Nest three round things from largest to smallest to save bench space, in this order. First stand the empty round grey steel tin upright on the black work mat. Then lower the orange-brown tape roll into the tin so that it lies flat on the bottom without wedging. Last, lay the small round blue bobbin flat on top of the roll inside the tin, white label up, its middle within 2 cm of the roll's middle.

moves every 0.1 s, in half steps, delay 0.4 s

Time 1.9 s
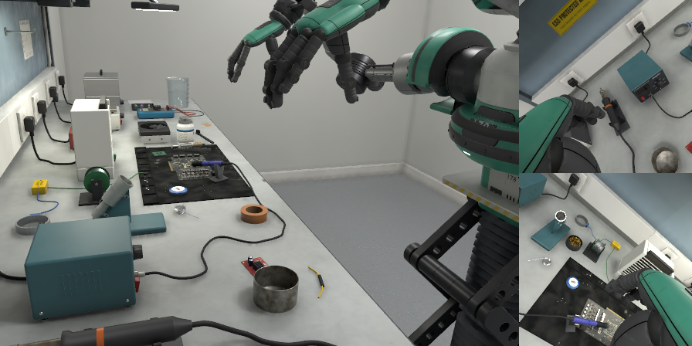C520 R499533517500600499405500468096t515488623i521606624m504606625r487607622l472604602e571534574 L519522395500600500595500531096t515512623i521394624m504394625r487393622l472396602e599510351

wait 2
Ri501500500r500489501l500498501
Ri502500500m501500500r500458494l502476507
Rm502500500r502436467l506446496
Rm502500500r503448447l507438468
Ri501500500r502475456l504461454
hold
Rl500501483
Ri500498501r500501495l501500494
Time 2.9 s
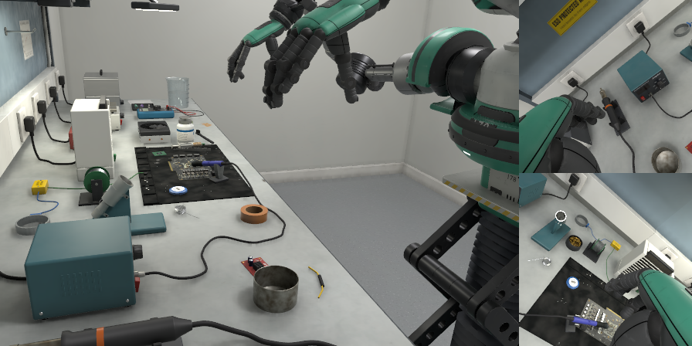C520 R499533517500600499405500468096t515488623i523605624m505606625r488564615l474579609e571534574 L519522395500600500595500531096t515512623i521394624m504394625r487393622l472396602e599510351

R501502490500498500500t500502501i500497501m500499500 L505500490
R502506476500496500500t500507502i500495502m500496501l501500498 L514500477
R505514450500492500500t500502501i500499500m500497500 L526500454
R507522424500488500500 L539498429
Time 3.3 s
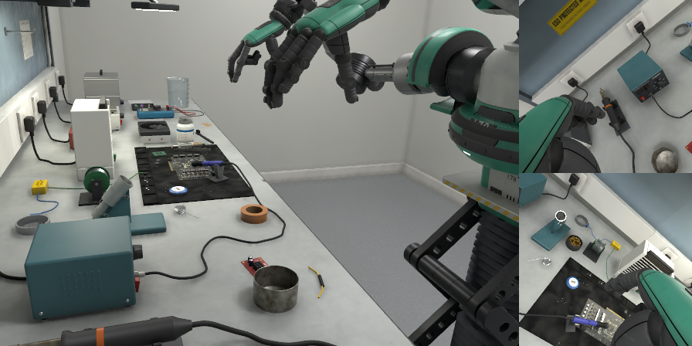C520 R499533517500600500405500468096t515488623i524605624m506606625r490539571l478539562e571534574 L519522395500600500595500531096t515512623i521394624m504394625r487393622l472396602e599510351

R509528404500486500500 L551498408
R510530396500484500500 L555500401
R508532394500484500500 L555500401e586512460
R508534392500482500500 L553498407
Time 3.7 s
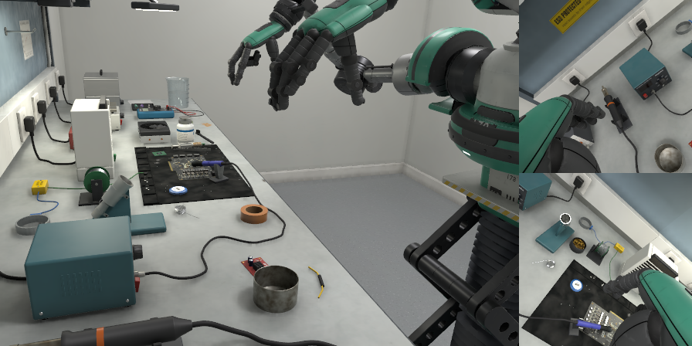C520 R500534513500600500406500466095t515492624i524601626m506603626r490540567l479539559e569536572 L521522391500600500595500531096t515512623i521394624m504394625r487393622l472396602e603511348

R508534392500482500500 L545498424
R510532394498482500500 L531500445
R508532394498484502500 L517500467
R508532394500484502500
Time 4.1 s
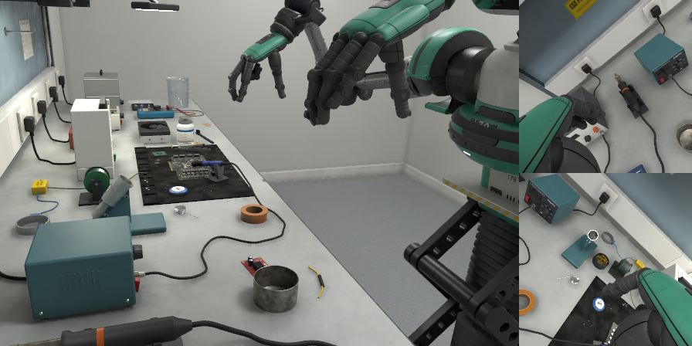C520 R502541490501600500411501455096t515490624i523599626m506603625r490540567l479539559e557543559 L533522370500600500595500531096t515512623i521394624m504394625r487393622l472396602e622515338

R508534394500482500500
R510532394500482500500
R510532394498482500500
R510532392498484502500
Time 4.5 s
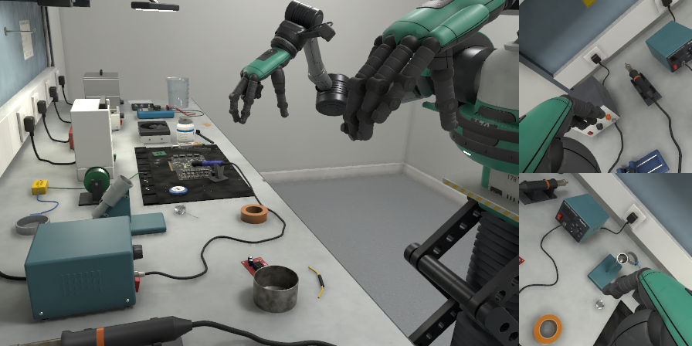C520 R504547471501600500416500445096t515490624i523599626m506603625r490540567l479539559e551547549 L539522360500600500595500531096t515512623i521394624m504394625r487393622l472396602e629516336

R510534394500484502500
R510532394500484500500
R508532394498482500500
R508532392498482500500
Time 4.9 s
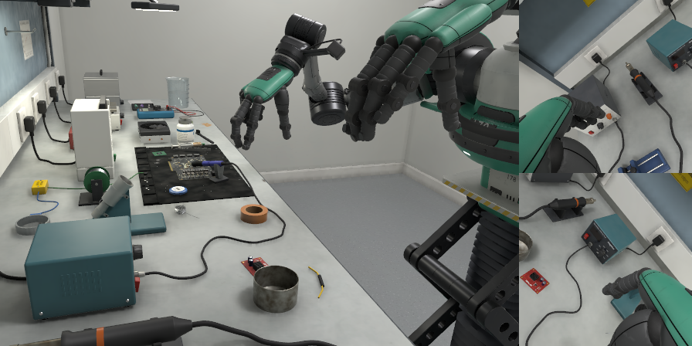C520 R505553449501600500424501435096t515490624i523599626m506603625r490540567l479539559e545550534 L539522360501600500595500531096t515512623i521394624m504394625r487393622l472396602e629516336

R508532394498482502500
R510532394498484502500
R510536398498484500500
R507538402500484500500
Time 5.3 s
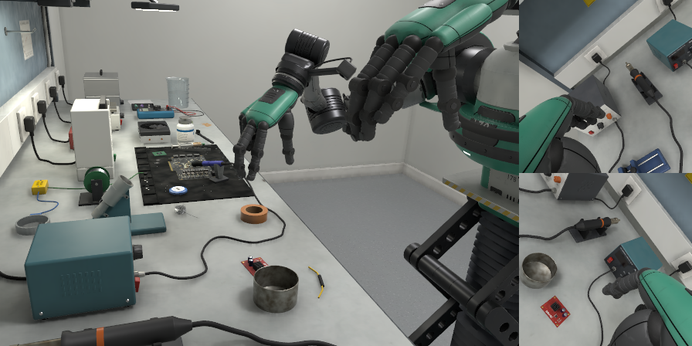C520 R507560428501600500432501427096t515490624i523599626m506603625r490540567l479539559e543552518 L539522360501600500595500531096t515512623i521394624m504394625r487393622l472396602e629516336

R505544420500488502500
R505554444498492502500
R503556472
R499546492498498500500
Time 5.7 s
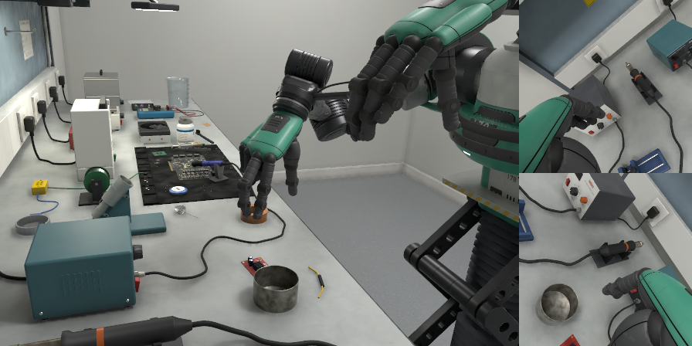C520 R510568404501600500442501418096t515490624i523599626m506603625r490540567l479539559e544551498 L539522360501600500595500531096t515512623i521394624m504394625r487393622l472396602e629516336

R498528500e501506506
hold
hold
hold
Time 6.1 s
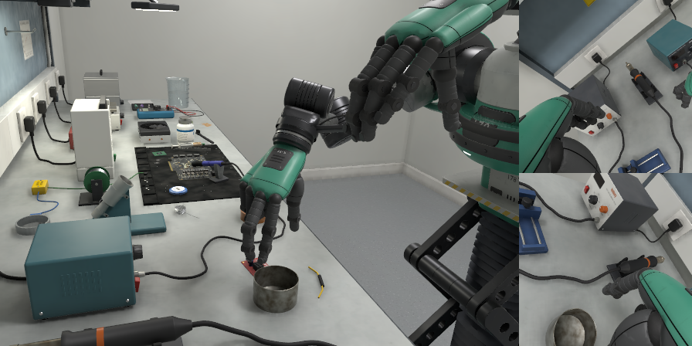C520 R511578394500600500447500415096t515490624i523599626m506603625r490540567l479539559e547554493 L539522360501600500595500531096t515512623i521394624m504394625r487393622l472396602e629516336

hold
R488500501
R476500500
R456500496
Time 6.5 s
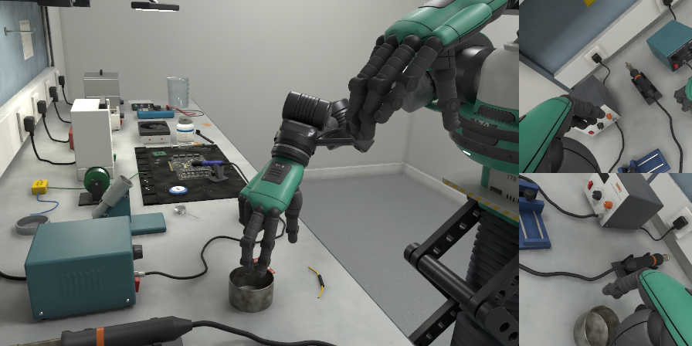C520 R510580394500600500447500415096t515490624i523599626m506603625r490540567l479539559e546554493 L539522360501600500595500531096t515512623i521394624m504394625r487393622l472396602e629516336

R446498493
R450498495
R464500499
R482498498
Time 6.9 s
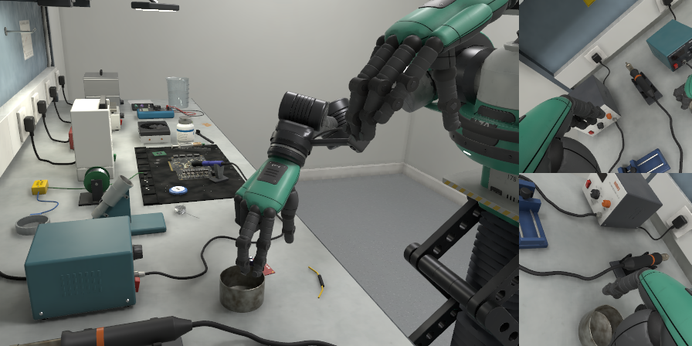C520 R508581394500600500447500415096t515490624i523599626m506603625r490540567l479539559e546553493 L539522360501600500595500531096t515512623i521394624m504394625r487393622l472396602e629516336

R494498499
hold
hold
R500510500t500504501i500503499m500497500
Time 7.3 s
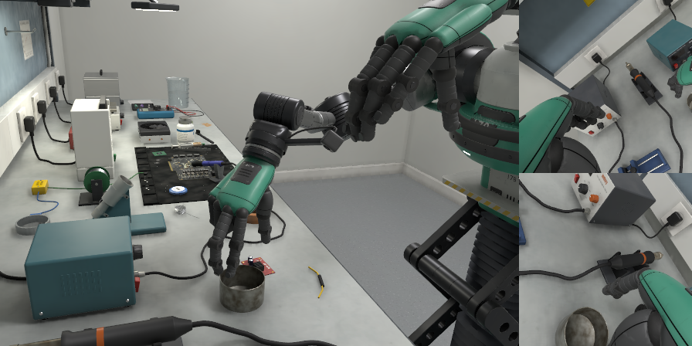C520 R498581392500600500447500415096t515490624i523599626m506603625r490540567l479539559e546549488 L539522360501600500595500531096t515512623i521394624m504394625r487393622l472396602e629516336

R500522500t500506501i500501499m500495500
R500536500
R500544500m500495500
R500548500i501503498m500495500
R500544500i501504498m500495500
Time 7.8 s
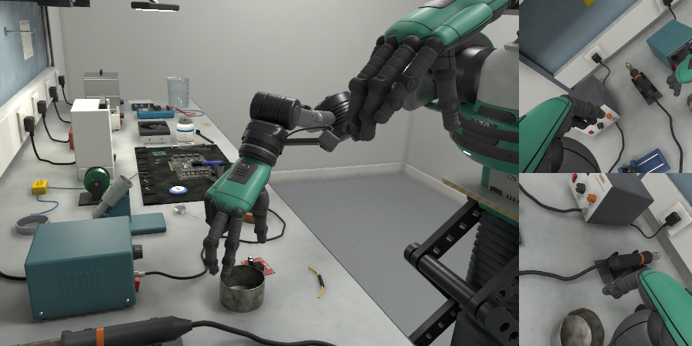C520 R498581392500600500447500415095t515491624i523599626m506603625r490540567l479539559e546549488 L539522360501600500595500531096t515512623i521394624m504394625r487393622l472396602e629516336

R500536500t500495499i501508498m500495500
R500524500t500495499m500495500
R502512500i500507498m500495500
Rm500495500
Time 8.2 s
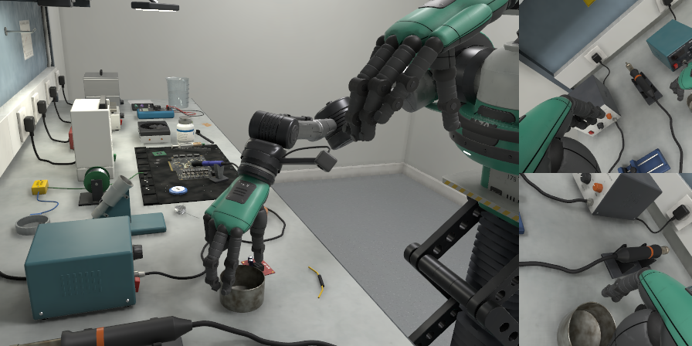C520 R498589392500600500447500415084t515497625i523595627m506596625r490540567l479539559e547552488 L539522360501600500595500531096t515512623i521394624m504394625r487393622l472396602e629516336

Rm500495500
Rm500495500
Rm500495500
Rm500495500
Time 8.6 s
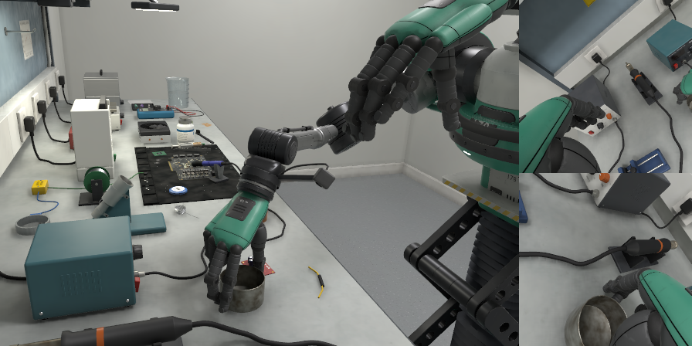C520 R498595392500600500447500415089t515492624i524603625m506590625r490540567l479539559e549554488 L539522360501600500595500531096t515512623i521394624m504394625r487393622l472396602e629516336

Rm501495500
Rm501495500
Rm500495500
Rm500495500
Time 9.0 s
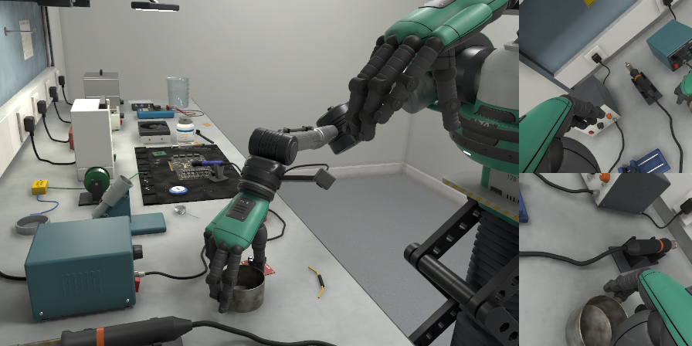C520 R498595392500600500447500415087t515492624i524603625m506584625r490540567l479539559e548555488 L539522360501600500595500531096t515512623i521394624m504394625r487393622l472396602e629516336

R500500500m500495500
Rm500495500
Rt500505501i500499500m500499499
Rt500507502i500498501m500498499r500500499
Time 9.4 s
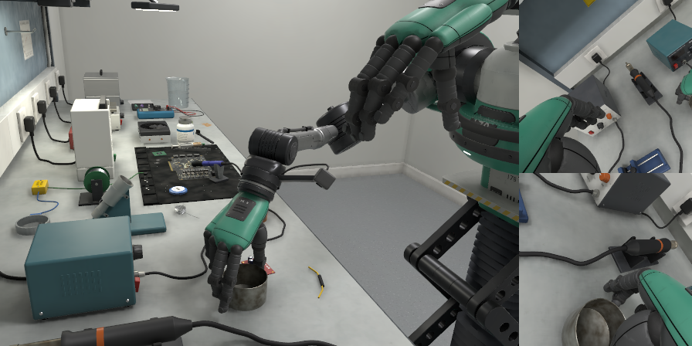C520 R498595392500600500447500415083t515492624i524603625m506577625r490540567l479539559e548554488 L539522360501600500595500531096t515512623i521394624m504394625r487393622l472396602e629516336

R500498500t500502501i500499500m500500499
R500496500t500497499i500503499m500500501r500500501
R500492500t500497499i500504499m500501500r500500501
R502484500t500497499m500501500
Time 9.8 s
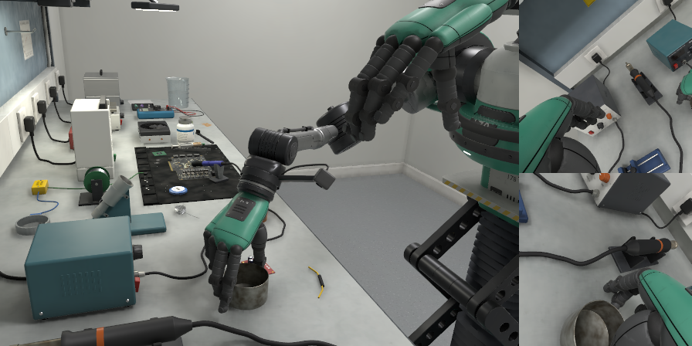C520 R498595392500600500447500415081t515493624i523601626m506575625r490540567l479539559e548554488 L539522360501600500595500531096t515512623i521394624m504394625r487393622l472396602e629516336

R500470500t500497499m500503499
R500458500t500497499i500501500m500512500r500500499
R500450500m500517500
R502450500t500499500m500520500
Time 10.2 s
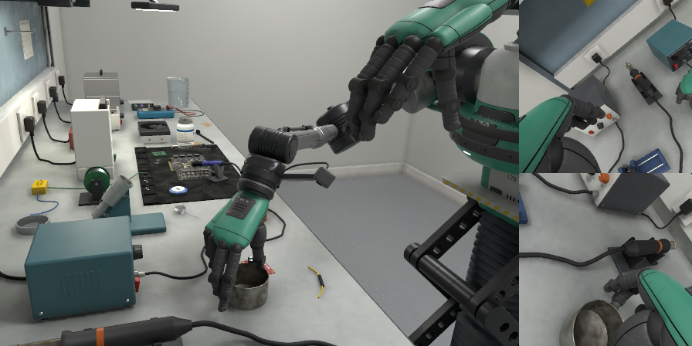C520 R498594392500600500447500415085t515491624i524604625m507576626r490540567l479539559e548554488 L539522360501600500595500531096t515512623i521394624m504394625r487393622l472396602e629516336

R502460500t500501501m500516500
R500472500t500503501i500501500
R500484500i500499500
R500494500
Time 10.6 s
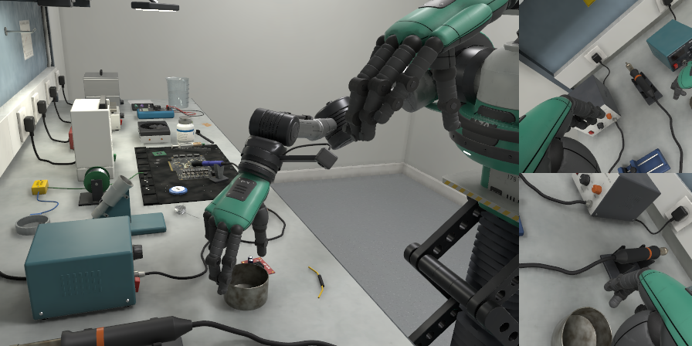C520 R498585392500600500447500415095t515488623i524605625m507590626r490540566l479539559e547552488 L539522360501600500595500531096t515512623i521394624m504394625r487393622l472396602e629516336

Ri500498501
hold
hold
R504508502t500504501i500497500m500496500
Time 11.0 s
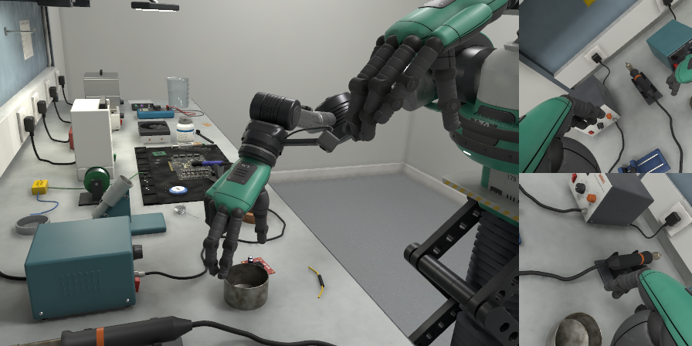C520 R498580392500600500447500415096t515490624i523602626m507603626r490540566l479539559e546549488 L539522360501600500595500531096t515512623i521394624m504394625r487393622l472396602e629516336

R506518505t500507502i500499500m500498500
R507532509t500503501i500499500m500499500
R507540509t500503501i500499500m500499500e501516514
R505548507t500508501i500495501m500496500r500500498l500500499
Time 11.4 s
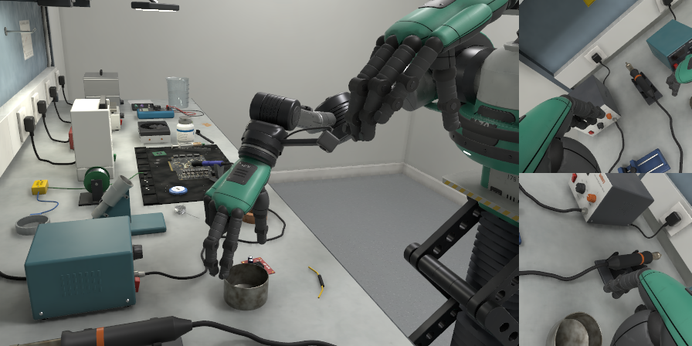C520 R498581392500600500447500415096t515491624i523602626m507602626r490540566l479539559e546550488 L539522360501600500595500531096t515512623i521394624m504394625r487393622l472396602e629516336

R504546502t500499500i500499500m499500500r500500499l500500501
R502538500t500504501i500497501m500497500r500500499l500500499
R502526500t500495498i500502499m500501499r500500501l500500501
R500512500t500502500i500499500m500497500r500501500
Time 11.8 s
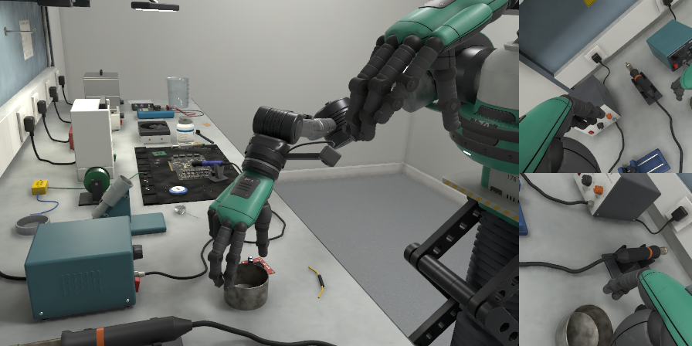C520 R499587394500600500447500415090t515495625i523600626m507600626r490540566l479539559e547552490 L539522360501600500595500531096t515512623i521394624m504394625r487393622l472396602e629516336

Rt500508501i500496500m500495500r500501498l500500498
Rt500497499i500501500m500501500r500500501l500500501
Rl500500501
Rr500500502
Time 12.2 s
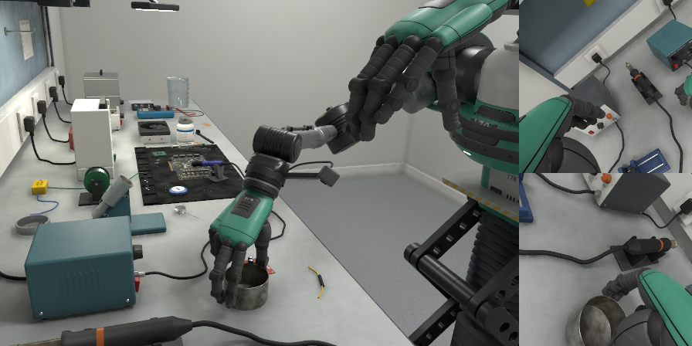C520 R500595394500600500447500415085t515498626i523598626m506598625r490540565l479539559e548555491 L539522360501600500595500531096t515512623i521394624m504394625r487393622l472396602e629516336

Rt500502499i500497499m500495500
Rm500495500
Rt500505500m500495500
Rt500505500i500495500m500495500
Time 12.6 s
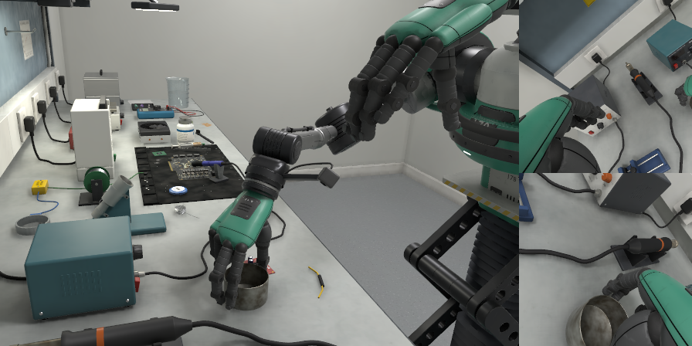C520 R499595394500600500447500415087t515496625i523598626m506598625r490540566l478539560e548555490 L539522360501600500595500531096t515512623i521394624m504394625r487393622l472396602e629516336

Rt500506500i500494500m500495500
Ri500494500m500495500
Rt500505500i500494500m500495500
Rt500505500i500494500m500495500
Rt500505500i500494500m500495500
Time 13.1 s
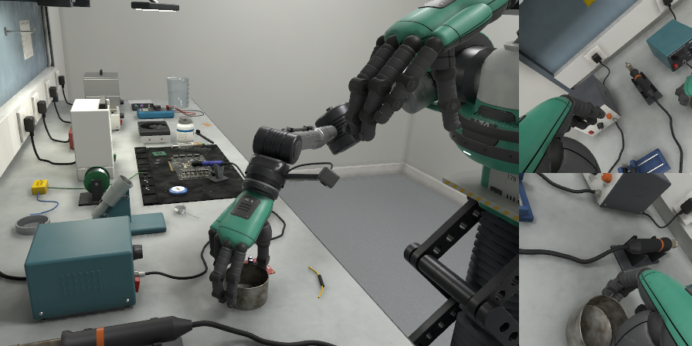C520 R499595394500600500447500415078t515500624i523594625m506593625r490541566l478539560e548555490 L539522360501600500595500531096t515512623i521394624m504394625r487393622l472396602e629516336

Rt500502500i500499500m500499500
Rt500508500i500497500m500497499r500500499l501500499
Rt500516499i500494500m500495499r500500497l501500497
Rt501520499i500491500m500492499
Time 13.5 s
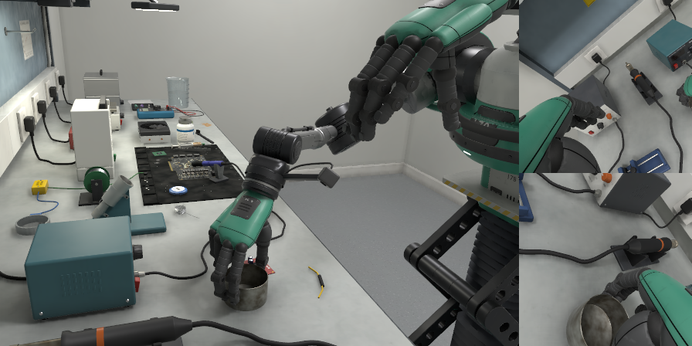C520 R499595394500600500447500415065t515506624i523586625m506586625r490541566l478539560e548555490 L539522360501600500595500531096t515512623i521394624m504394625r487393622l472396602e629516336

Rt501518499r500500497
Rt501519499i499489500m500490499r500500497l501500497
hold
Rr500500497
Rr500500497l500500498
hold
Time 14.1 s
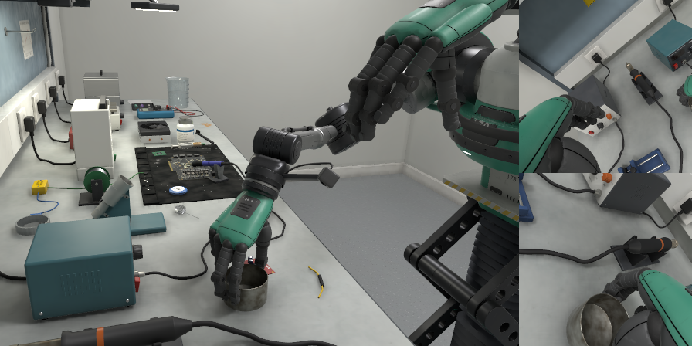C520 R499595394500600500447500415063t515508624i524586625m506586625r490540563l479539557e548555490 L539522360501600500595500531096t515512623i521394624m504394625r487393622l472396602e629516336

R500498500r500501497l500500498
R500488500
R500476502
R499460506t502520499r499501499l500501499
R496452518500504500500
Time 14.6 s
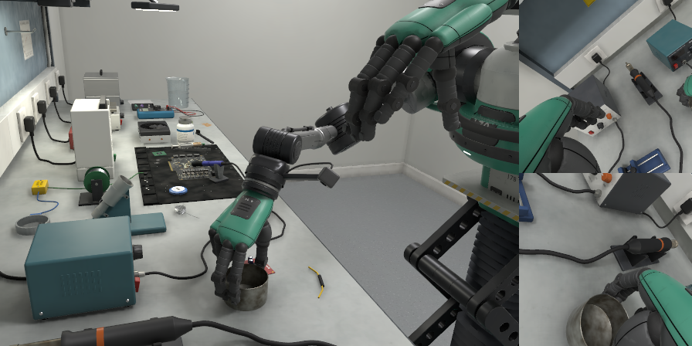C520 R499595394500600500447500415063t515507624i524585625m506585625r490540559l479539554e548555490 L539522360501600500595500531096t515512623i521394624m504394625r487393622l472396602e629516336

R490456541500510500500
R482470567502518500500t501520498r500501499l500501499
R476484590502524500500
R472492604500526500500
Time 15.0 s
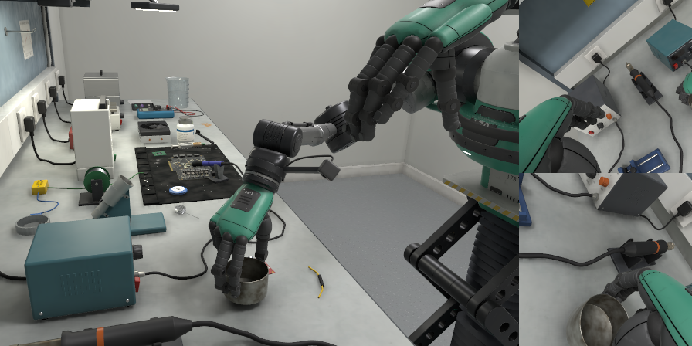C520 R499591394500600500447500415063t515507624i524585625m506585625r490541557l479540552e547554491 L539522360501600500595500531096t515512623i521394624m504394625r487393622l472396602e629516336

R474498610500528498500
R474498610500528498500e500508584
R474498610502528500500
R472498610502528500500
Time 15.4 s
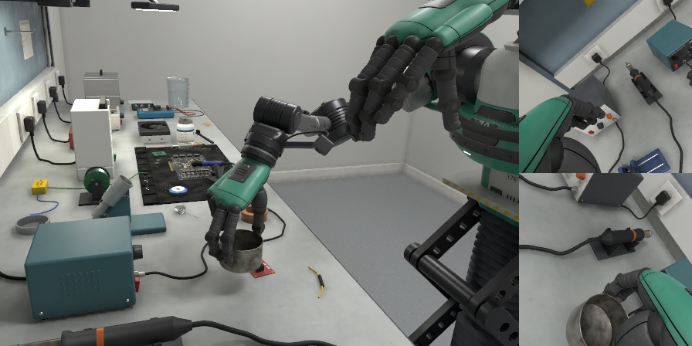C520 R496584406499600500438500421063t516508625i524585625m506585625r490542556l478541551e545555500 L539522360501600500595500531096t515512623i521394624m504394625r487393622l472396602e629516336

R472498610500528500500
R472498610500528500500
R471498612502528500500
R474498610502528498500
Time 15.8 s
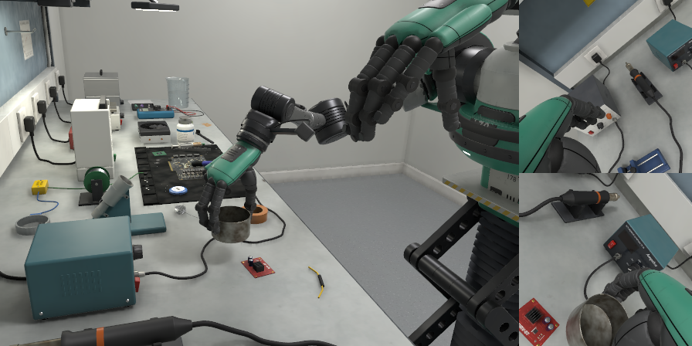C520 R490583428500600500424500435063t516508624i524585625m506585625r490542556l478541551e545557518 L539522360501600500595499531096t515512623i521394624m504394625r487393622l472396602e629516336

R472496610500528500500
R472498610500528500500e520486564
R472498610502528500500e520482560
R474498610502528500500e521482554
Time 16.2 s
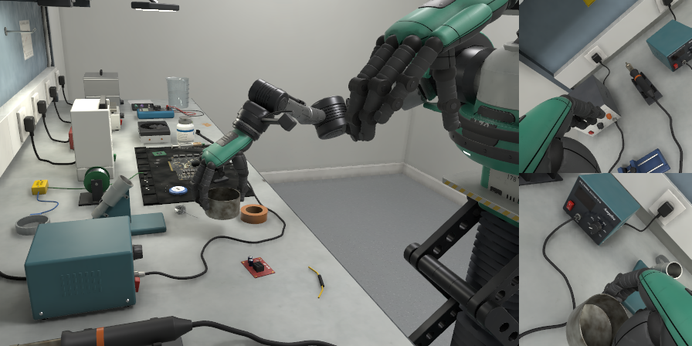C520 R484583453500600500412500453063t516508624i524585625m506585625r490542556l478541551e550558536 L539522360501600500595500531096t515512623i521394624m504394625r487393622l472396602e629516336

R474498608500528500500e523482550
R474498606500528500500
R475504596500524500500
R480516581502520500500
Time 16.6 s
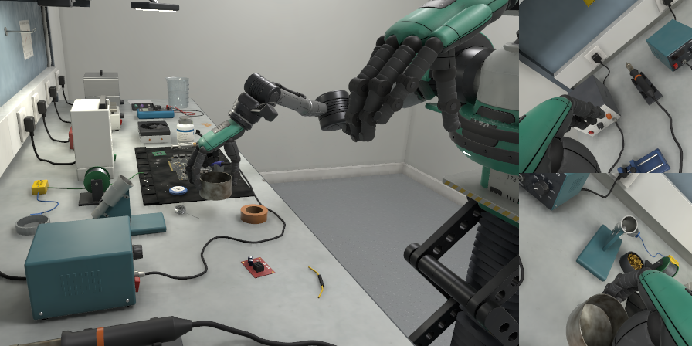C520 R478583475500600500404500472063t516508624i524585625m506585625r490542556l478541551e554555548 L539522360501600500595499531096t515512623i521394624m504394625r487393622l472396602e629516336

R487532553502514500500
R493540528500508500500
R499540510
R500532504
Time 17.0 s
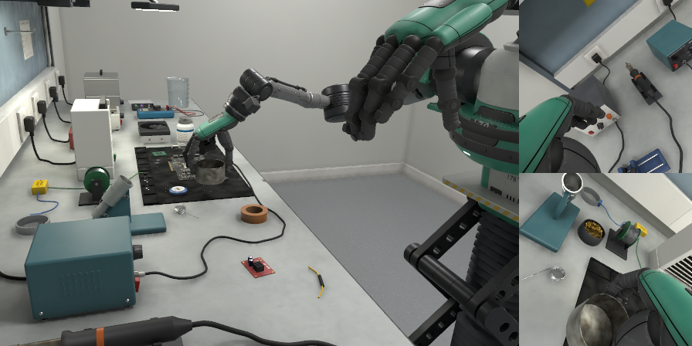C520 R473583493500600500401500488063t516508624i524585625m506585625r490542556l478541551e558552555 L539522360501600500595500531096t515512623i521394624m504394625r487393622l472396602e629516336

R500522500502500500500
R500512498
hold
hold
